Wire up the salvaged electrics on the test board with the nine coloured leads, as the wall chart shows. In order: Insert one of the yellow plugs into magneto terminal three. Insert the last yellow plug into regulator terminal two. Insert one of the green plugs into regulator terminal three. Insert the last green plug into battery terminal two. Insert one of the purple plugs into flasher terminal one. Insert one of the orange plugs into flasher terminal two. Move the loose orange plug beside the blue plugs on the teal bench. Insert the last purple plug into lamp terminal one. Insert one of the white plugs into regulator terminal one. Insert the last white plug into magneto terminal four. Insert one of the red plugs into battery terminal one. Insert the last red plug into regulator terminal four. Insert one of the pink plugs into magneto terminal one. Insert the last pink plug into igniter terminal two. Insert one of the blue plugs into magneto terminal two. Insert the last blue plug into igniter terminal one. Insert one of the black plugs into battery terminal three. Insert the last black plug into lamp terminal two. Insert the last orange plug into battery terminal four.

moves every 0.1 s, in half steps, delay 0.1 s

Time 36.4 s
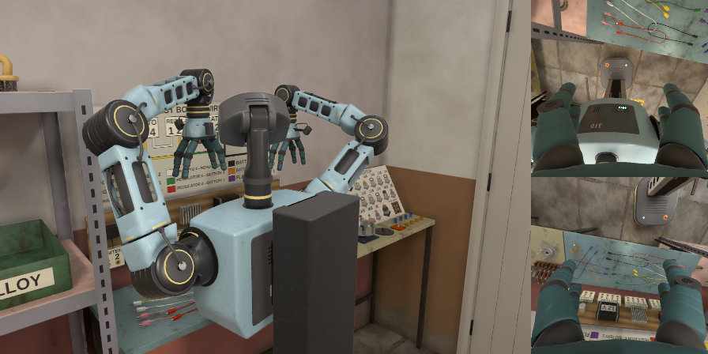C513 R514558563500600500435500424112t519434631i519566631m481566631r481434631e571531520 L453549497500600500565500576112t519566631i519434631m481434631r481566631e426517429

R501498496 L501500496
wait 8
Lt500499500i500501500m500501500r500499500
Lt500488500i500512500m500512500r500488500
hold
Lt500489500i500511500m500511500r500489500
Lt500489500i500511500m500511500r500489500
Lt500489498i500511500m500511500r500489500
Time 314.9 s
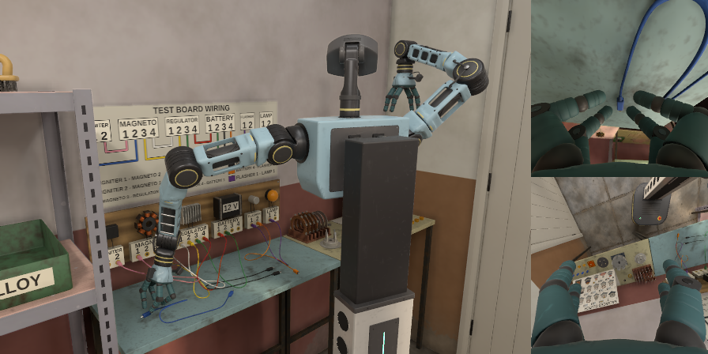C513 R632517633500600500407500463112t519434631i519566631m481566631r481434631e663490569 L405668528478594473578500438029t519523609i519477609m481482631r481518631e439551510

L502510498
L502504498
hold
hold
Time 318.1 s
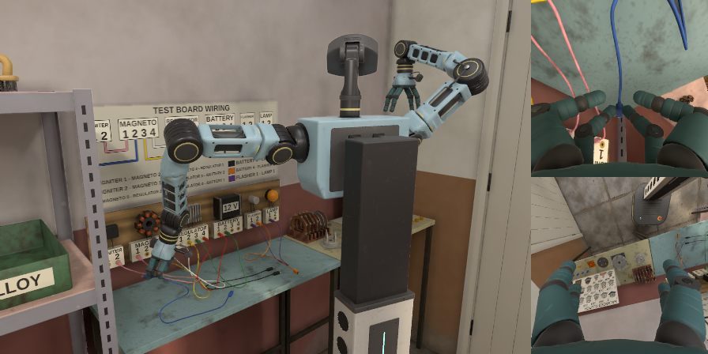C513 R632517633500600500407500463112t519434631i519566631m481566631r481434631e663490569 L405645540465594507481500402029t519523609i519477609m481489633r481511633e443529498

L488472543502580500500
L483478552502580500500
L478486562500578502500
L475498571500564502500
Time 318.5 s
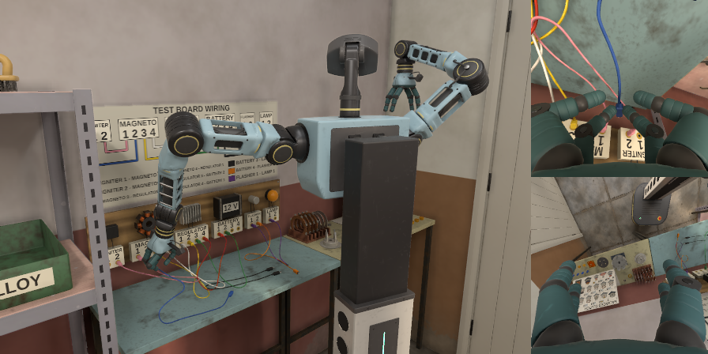C513 R632517633500600500407500463112t519434631i519566631m481566631r481434631e663490569 L404641546471594519446501416029t519523609i519477609m481489633r481511633e443526499

L476510574502546502500
L482516562502528500500
L488516545
L492510527
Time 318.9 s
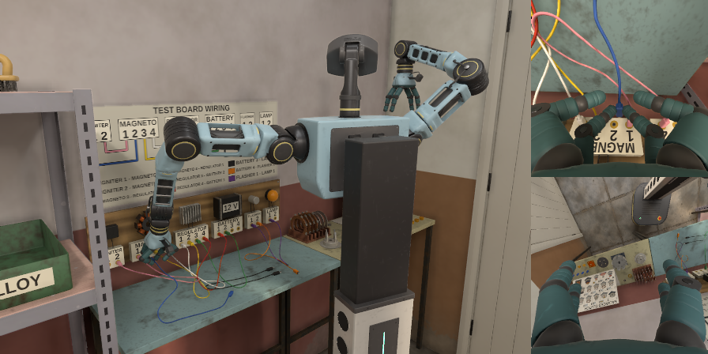C513 R632517633500600500407500463112t519434631i519566631m481566631r481434631e663490569 L400642557478594527424500435029t519523609i519477609m481489633r481511633e441531503

L498506514
hold
L502500502
hold
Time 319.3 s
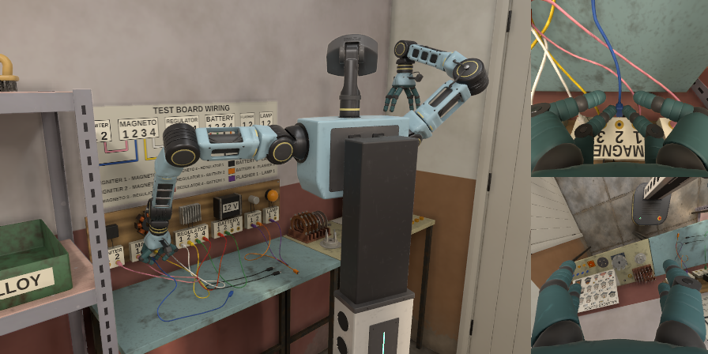C513 R632517633500600500407500463112t519434631i519566631m481566631r481434631e663490569 L399644561478594528422501437029t519523609i519477609m481489633r481511633e440535504

hold
hold
L500496502500498500500
L498494504
L493492507500496500500
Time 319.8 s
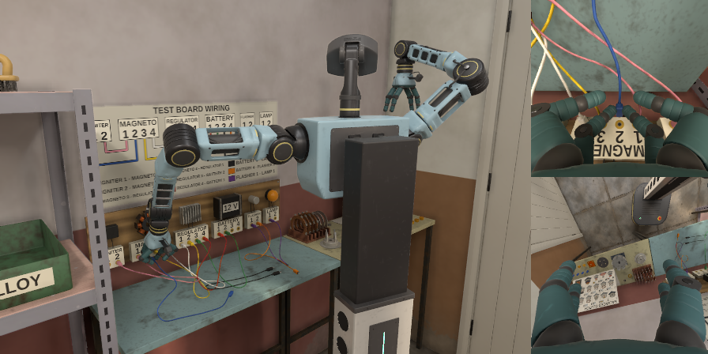C513 R632517633500600500407500463112t519434631i519566631m481566631r481434631e663490569 L399643562478593528422501437029t519523609i519477609m481489633r481511633e440535504

L493492511498494500500
L490492513
L490494515498494502500
L488494515
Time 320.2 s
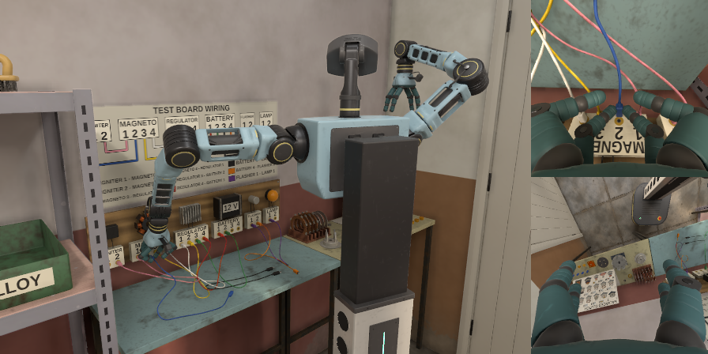C513 R632517633500600500407500463112t519434631i519566631m481566631r481434631e663490569 L398643563478594527424500435029t519523609i519477609m481489633r481511633e440535505

L490496515
L490498515
L490500515
L488502513
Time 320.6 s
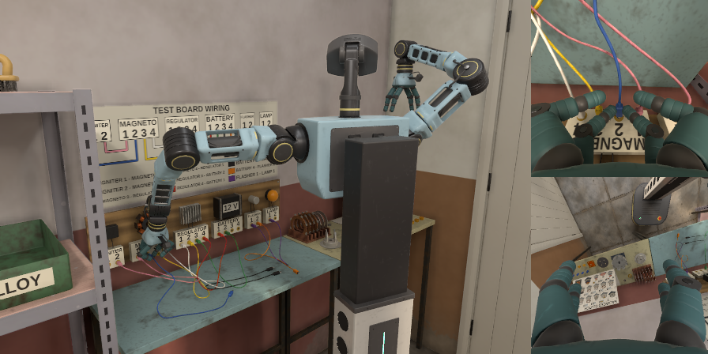C513 R632517633500600500407500463112t519434631i519566631m481566631r481434631e663490569 L395642566477594526425500434029t519523609i519477609m481489633r481511633e439538506

L490502513
L488502515502500500500
L486502516
L486502516
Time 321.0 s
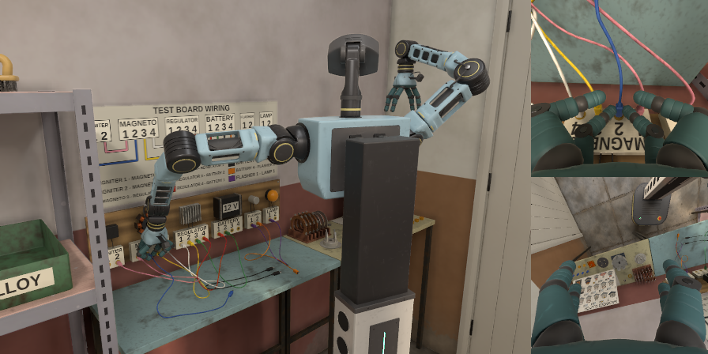C513 R632517632500600500407500463112t519434631i519566631m481566631r481434631e663490569 L394642567477594526425500434029t519523609i519477609m481489633r481511633e439540506

L488502513
L491500511
L493500511
L495500509
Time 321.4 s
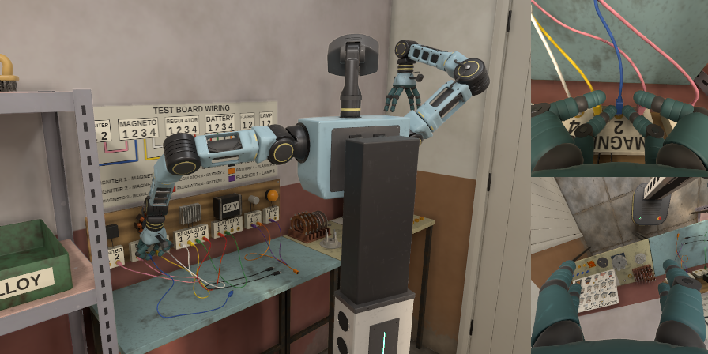C513 R632517632500600500407500463112t519434631i519566631m481566631r481434631e663490569 L393643568477594526425500434029t519523609i519477609m481489633r481511633e439541507

L495500505
L498500504
L498500502
hold
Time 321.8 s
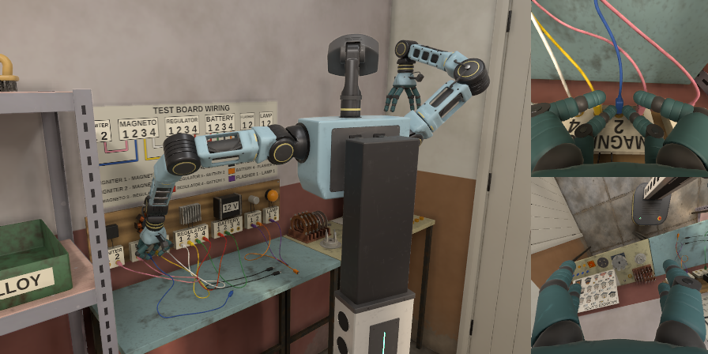C513 R632517633500600500407500463112t519434631i519566631m481566631r481434631e663490569 L393643569477594526425500434029t519523609i519477609m481489633r481511633e439541507

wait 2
Lm500490500r500510500
hold
Lm500491499r500509499
Lm500494499r500506499
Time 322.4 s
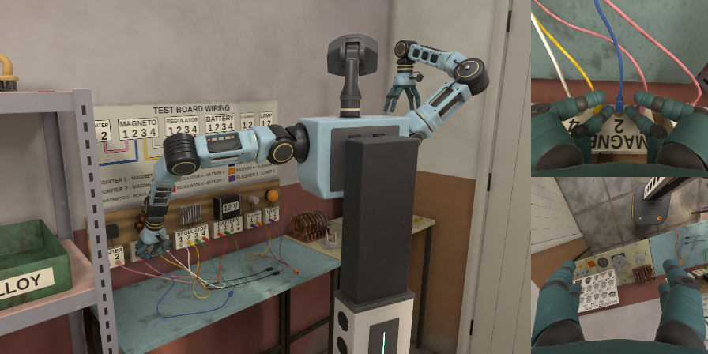C513 R632517633500600500407500463112t519434631i519566631m481566631r481434631e663490569 L393643569477594526425500434029t519523609i519477609m481483633r481517633e439541507

L502500498m500496500
Lm500497501r500504501
Lm500498502r500504502
Lm500498503r500503503
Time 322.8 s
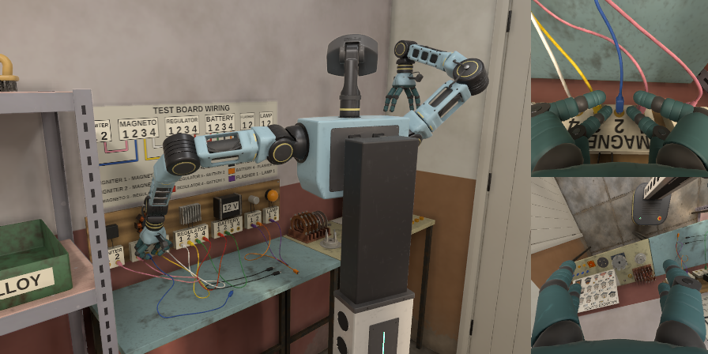C513 R632517633500600500407500463112t519434631i519566631m481566631r481434631e663490569 L393643569477594526425500434029t519523609i519477609m481482631r481518631e439541507

Lm500500503r500501503
Lr500500502
Lr500500502
Lm500499499r500500501
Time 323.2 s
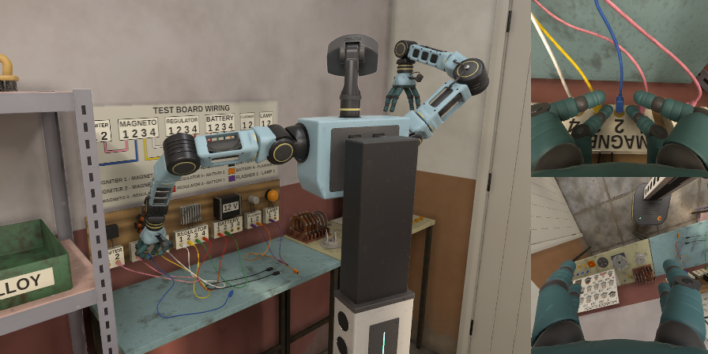C513 R632517633500600500407500463112t519434631i519566631m481566631r481434631e663490569 L393643569477594526425500434029t519523609i519477609m481483634r481517634e439541507

Lm500498498r500501499
Lm500494498r500503498
L502500496m500493498r500508498
L505500495m500494498r500508498
L509504489500502500500m500495499r500508498
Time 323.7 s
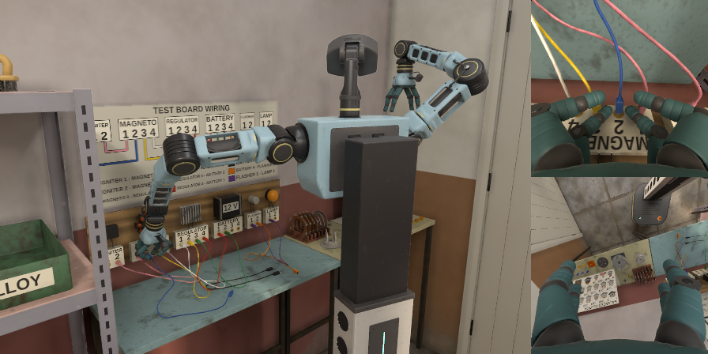C513 R632517633500600500407500463112t519434631i519566631m481566631r481434631e663490569 L393643569477594526425500434029t519523609i519477609m481481631r481517631e439541507

L516508482m500497501r500507500
L519510478500504500500m500500503r500506503
L521512476500506498500m500506502r500499503
L517512478m500508502r500492502
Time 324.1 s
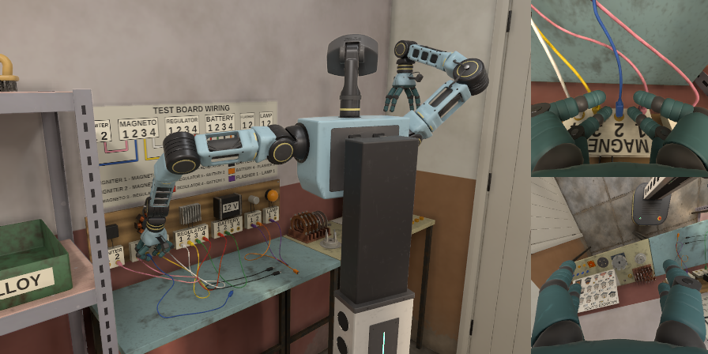C513 R632517633500600500407500463112t519434631i519566631m481566631r481434631e663490569 L394644567477594527424500435029t519523609i519477609m481483630r481519630e439540507

L512510483m500506502r500492502
L509506489500502500500m500499500r500497500
Lm500495500r500502500
Lm500494499r500504499
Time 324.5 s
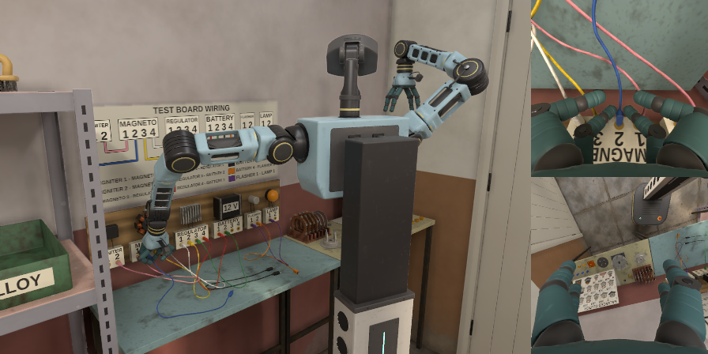C513 R631517633500600500407500463112t519434631i519566631m481566631r481434631e663490569 L397646564478594527423501437029t519523609i519477609m481487633r481514633e439539506

Lr500504499
hold
hold
Lm500517494r500483494
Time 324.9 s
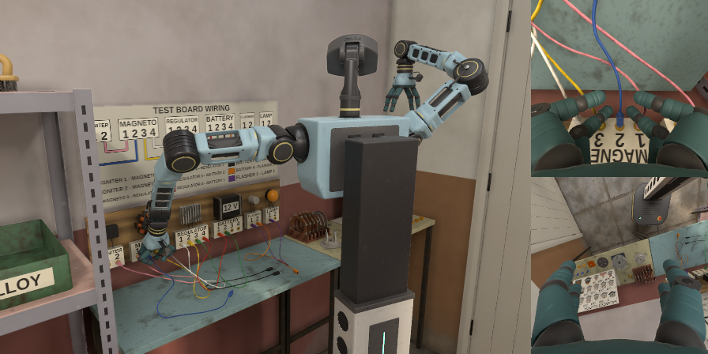C513 R632517633500600500407500463112t519434631i519566631m481566631r481434631e663490569 L397646564478594527423500437029t519523609i519477609m481483632r481518632e439539506

Lm500518493r500482493
Lm500518492r500482492
Lm500517491r500483491
hold
hold
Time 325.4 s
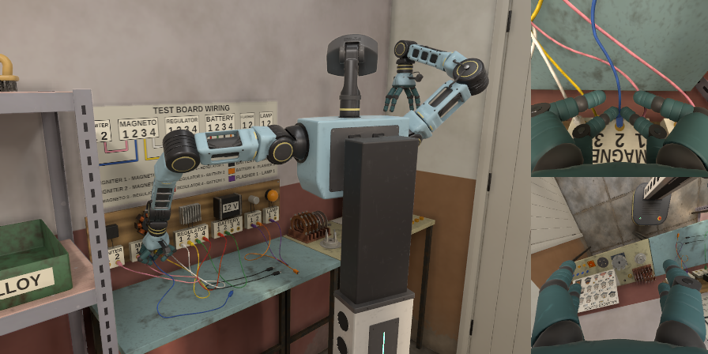C513 R632517633500600500407500463112t519434631i519566631m481566631r481434631e663490569 L397646564478594527423500437029t519523609i519477609m481492629r481509629e439539506

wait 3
L502494500
L502490500
L499490504500500502500
L495492507
L493496511
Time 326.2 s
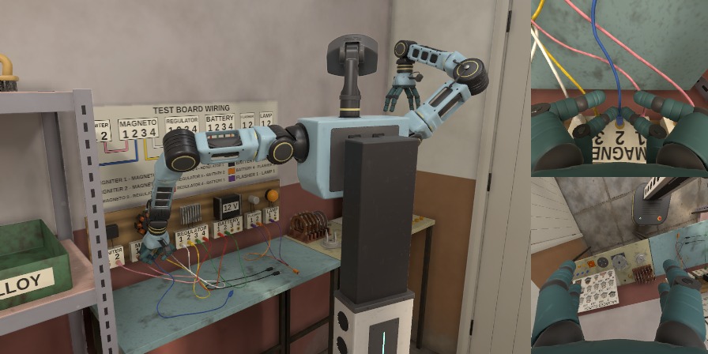C513 R632517633500600500407500463112t519434631i519566631m481566631r481434631e663490569 L397645564478594527423500437029t519523609i519477609m481492629r481509629e439538506

L490498513
L488500517
L486500518
L483500520
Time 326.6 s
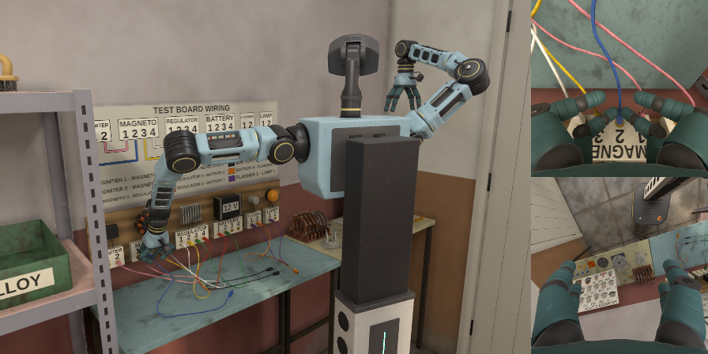C513 R632517632500600500407500463112t519434631i519566631m481566631r481434631e663490569 L396645565478594527423500437029t519523609i519477609m481492629r481509629e439540506

L486500518
hold
L490500517
L492500513
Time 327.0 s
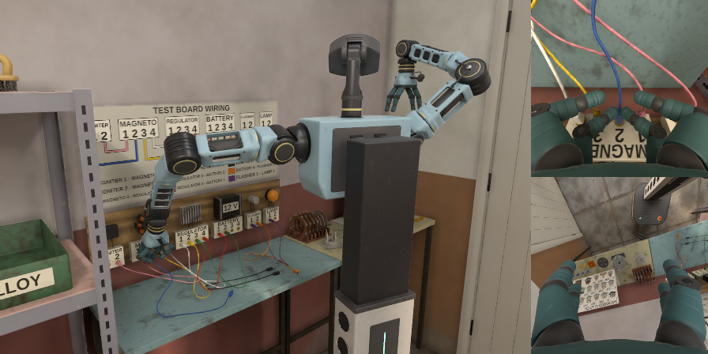C513 R633517632500600500407500463112t519434631i519566631m481566631r481434631e663490569 L395644566478594527423500437029t519523609i519477609m481492629r481509629e439541507

L495500509
L497500506
L500498502
L502498502
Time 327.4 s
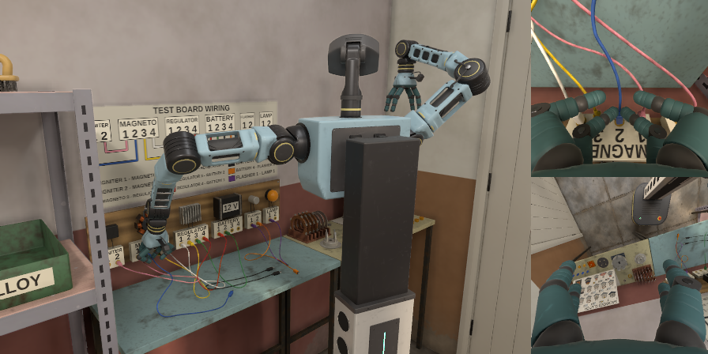C513 R632517632500600500407500463112t519434631i519566631m481566631r481434631e663490569 L396644565477594527423500437029t519523609i519477609m481492629r481509629e439540506

hold
hold
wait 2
Lm500491499r500509499
Lm500492498r500508498
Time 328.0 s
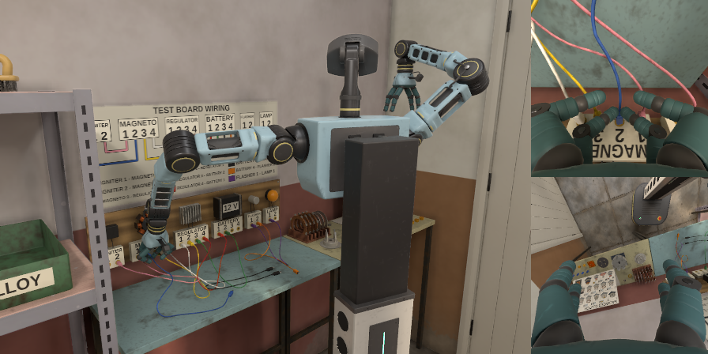C513 R632517633500600500407500463112t519434631i519566631m481566631r481434631e663490569 L396644565477594527423500437029t519523609i519477609m481492629r481509629e439539506

hold
Lm500490500r500508498
Lm500495502r500506502
Lm500498503r500503503
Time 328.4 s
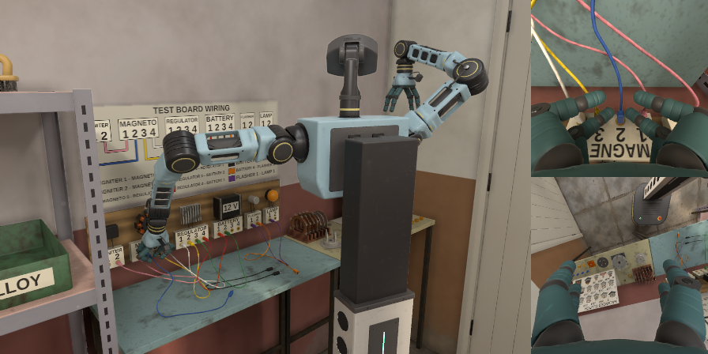C513 R632517633500600500407500463112t519434631i519566631m481566631r481434631e663490569 L395644566477594527423500437029t519523609i519477609m481483627r481518626e439539506

Lm500502503r500499503
Lm500505502r500498502
Lm500502502
Lm500499501r500499501
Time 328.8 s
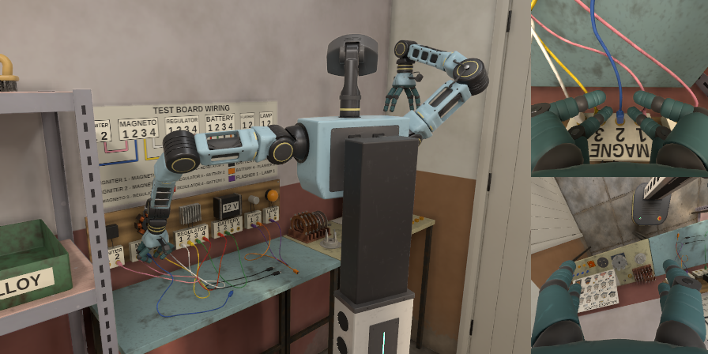C513 R632517633500600500407500463112t519434631i519566631m481566631r481434631e663490569 L396644566477594527423500437029t519523609i519477609m481483630r481519630e439539506

hold
Lr500500501
hold
Lm500499500
L504494497
L509484489
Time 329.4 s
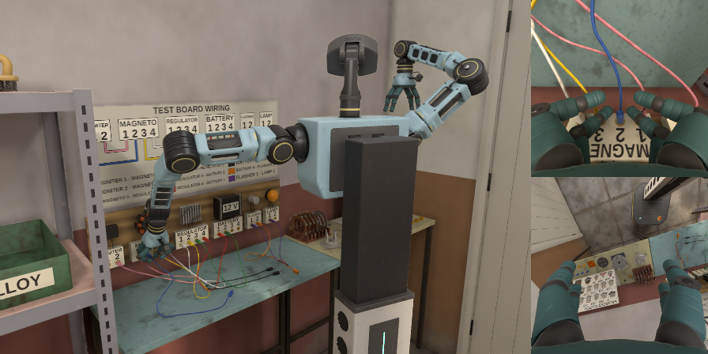C513 R632517633500600500407500463112t519434631i519566631m481566631r481434631e663490569 L396644566477594527423500437029t519523609i519477609m481483631r481518631e439539506

L521468475
L536452454500502500500
L555450430500510500500
L572462408500518498500
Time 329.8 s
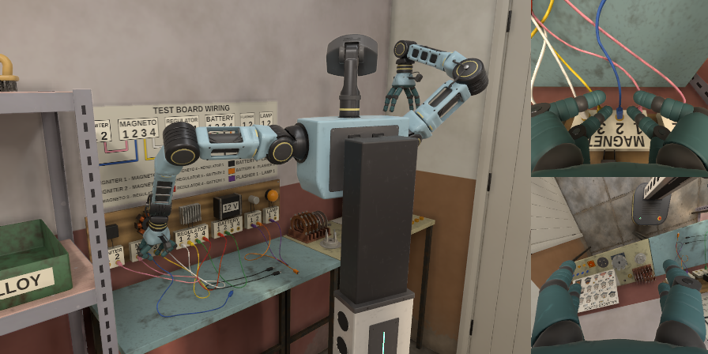C513 R631517633500600500407500463112t519434631i519566631m481566631r481434631e663490569 L400638560477593528422499438029t519523609i519477609m481482631r481518631e441530503

L591480403500530498500e530418474
L606492411500538498500e529432478
L618498432500546500500
L625500455500552500500
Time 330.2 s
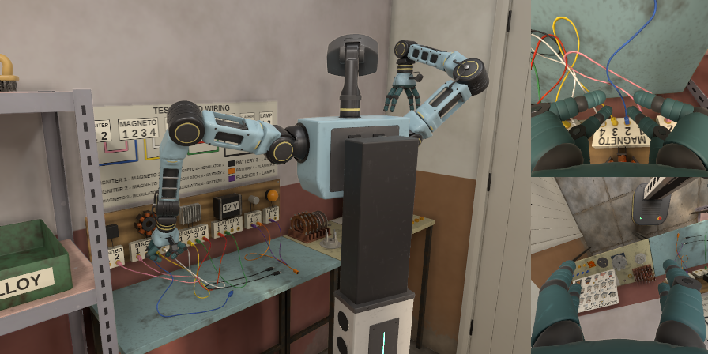C513 R632517633500600500407500463112t519434631i519566631m481566631r481434631e663490569 L412636548482593531413500450029t519523609i519477609m481482631r481518631e444520500

L630500478500556498500
L632502495500560498500
L633502503500562498500
L632504509500562498500
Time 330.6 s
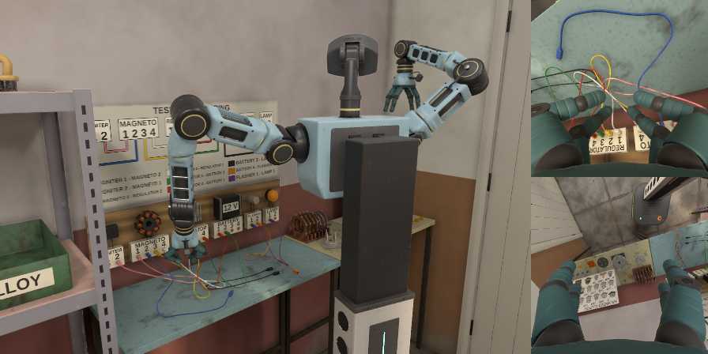C513 R632517633500600500407500463112t519434631i519566631m481566631r481434631e663490569 L434636544493594535402500482029t519523609i519477609m481482631r481518631e449515494

L631506513500560498500
L631514513500558498500
L617534513500552500500
L593566512500548500500
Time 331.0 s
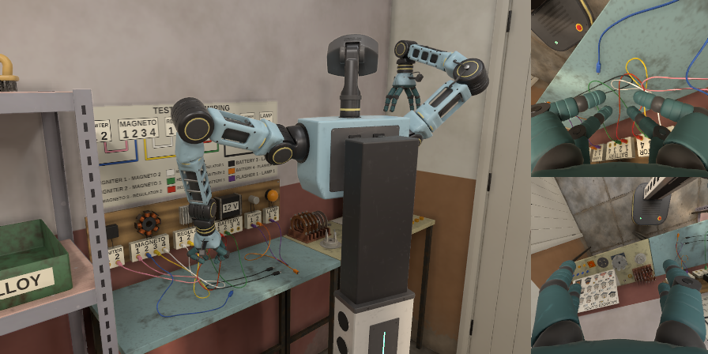C513 R632517633500600500407500463112t519434631i519566631m481566631r481434631e663490569 L452637545504594535401500510029t519523609i519477609m481482631r481518631e451517491

L561590508500540500500
L532600504500530498500
L514588502500520500500
L504568501
